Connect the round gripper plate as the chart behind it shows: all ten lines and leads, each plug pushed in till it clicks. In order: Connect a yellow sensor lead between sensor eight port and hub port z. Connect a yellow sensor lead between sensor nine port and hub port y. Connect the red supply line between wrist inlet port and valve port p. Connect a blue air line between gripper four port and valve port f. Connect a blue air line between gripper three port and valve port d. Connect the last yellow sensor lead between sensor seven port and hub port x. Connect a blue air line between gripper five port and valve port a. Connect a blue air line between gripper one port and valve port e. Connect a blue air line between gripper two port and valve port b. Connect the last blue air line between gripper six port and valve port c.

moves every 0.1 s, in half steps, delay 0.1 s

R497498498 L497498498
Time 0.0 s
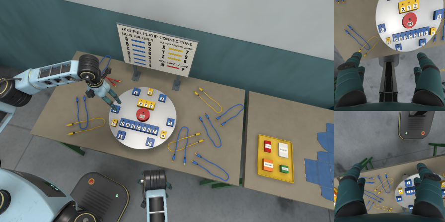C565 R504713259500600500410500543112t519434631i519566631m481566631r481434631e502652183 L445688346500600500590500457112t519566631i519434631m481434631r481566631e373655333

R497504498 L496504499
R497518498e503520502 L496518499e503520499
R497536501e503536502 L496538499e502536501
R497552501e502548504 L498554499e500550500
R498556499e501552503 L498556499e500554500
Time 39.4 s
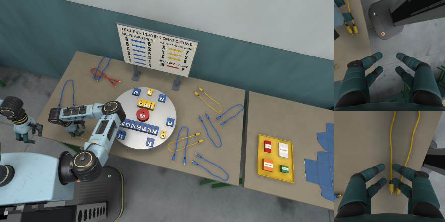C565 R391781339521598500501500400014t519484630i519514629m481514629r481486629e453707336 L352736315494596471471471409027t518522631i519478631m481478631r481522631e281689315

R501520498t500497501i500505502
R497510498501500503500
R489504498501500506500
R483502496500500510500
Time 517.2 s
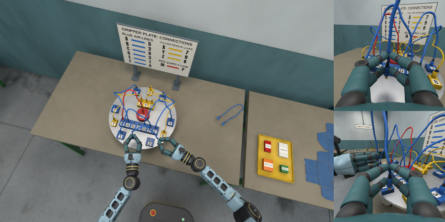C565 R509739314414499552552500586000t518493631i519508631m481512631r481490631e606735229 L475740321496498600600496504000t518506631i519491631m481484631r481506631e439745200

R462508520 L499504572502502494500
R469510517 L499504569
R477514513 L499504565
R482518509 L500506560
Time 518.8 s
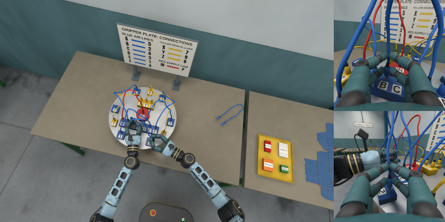C565 R499748319414499552552499586000t518493631i519508631m481512631r481490631e591738229 L473745342497497600600491503000t518506631i519491631m481484631r481506631e446748217

hold
R498504499 L503504499
R501508498 L501506498
R501510498 L500510500
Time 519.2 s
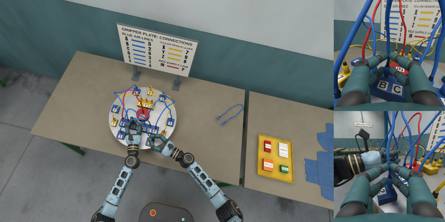C565 R498749319414499552552499586000t518493631i519508631m481512631r481490631e589738229 L474746343497497600600492503000t518506631i519491631m481484631r481506631e447749217

R501510498
hold
L501504498
hold
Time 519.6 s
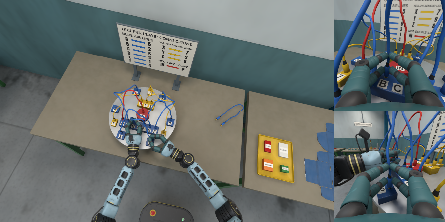C565 R498749319414499552552499586000t518493631i519508631m481512631r481490631e589738229 L474747343497497600600492503000t518506631i519491631m481484631r481506631e447749217

L500504500
hold
R501510498 L500510500
R500514500 L500514500
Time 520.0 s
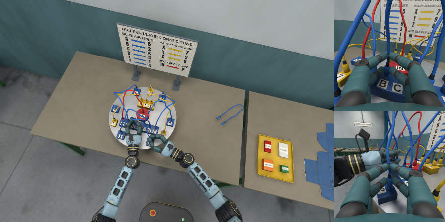C565 R499750319414499552552499586000t518493631i519508631m481512631r481490631e589738229 L474747343497497600600492503000t518506631i519491631m481484631r481506631e448749217

R500520500 L500518500
R500522500 L500520500
L499520502
hold
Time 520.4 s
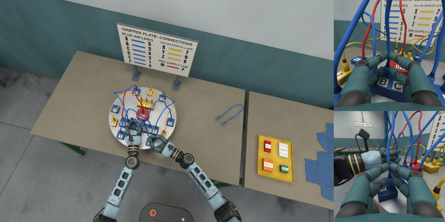C565 R499751319414498552552498586000t518493631i519508631m481512631r481490631e587738228 L474749343497496600600492503000t518506631i519491631m481484631r481506631e449750216

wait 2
Rt501521488i500469480m500469482r500529482 L502510501t500479488i500531481m500530484r500472481
R499508502t501510494i500483490m500482491r500516491 L502508501t500491494i500517491m500519492r500486491
R499506502t500496499i500501498m500498498r500500499 L501506503t500505499i500500498m500505499r500504499
Rt500491500i500508500m500504500r500494501 L501504503t500510500i500493500m500500501r500510501
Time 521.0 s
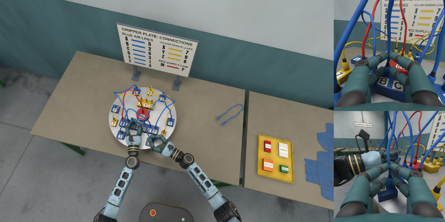C565 R499751319414498552552499586001t518492631i519509631m481513631r481489630e587738229 L473749343497496600600492503001t518508631i519490631m481483631r481508630e449750216

R500504500t501490500i500509500m500504500r500493501 L502502501t500510500i500492500r500511500
R503498499i500509500m500504500r500494500e509494504 L501498498i500492501r500510501
R513492492t500498500i500504500 L503494485t500503500i500496500r500504500
R524492482i500501500m500501500r500499500 L504492469500500500500i500499500m500502499
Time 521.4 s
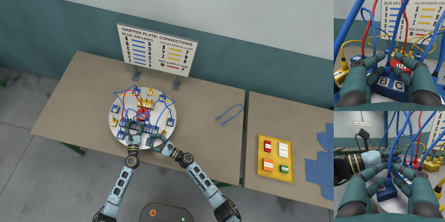C565 R499752320414499552552499586019t519482631i519518631m481517631r481482631e589738229 L473749343497497600600491503019t518518631i519483631m481482632r481518631e448749216

R537494474i500499500r500501500 L505492450t500499500r500499500
R547492469m500499500 L503492432m500502499
R562486462 L503492403r500499500
R572476455 L506488378
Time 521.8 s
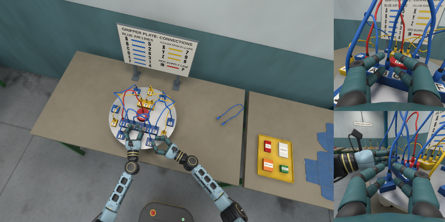C565 R507750315415499552552499585017t518483631i519517631m481517631r481483631e599740225 L474748332497498600600492503018t518517631i519483631m481483631r481517631e445749206

R573462453 L507482362
R571448452501498498500 L505478361502502501500
R579454440499494494500 L504474387502514504500
R592470422496490488500e628440468 L505472421502528504500
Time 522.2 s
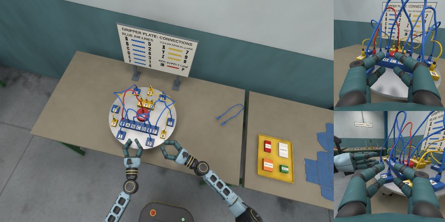C565 R520743306414501552552498586017t518483631i519517631m481517631r481483631e617736221 L475745308500498600600492500018t518517631i519483631m481484631r481517631e441742185

R601490412495486482500e628432454 L509472455503538507500
R605502407495484479500e615432441 L509472480503544507500e454458483
R604512404495484479500e598436427 L509472497504548508500e509494480
R601516402496484478500 L507476504503548509500e569534477
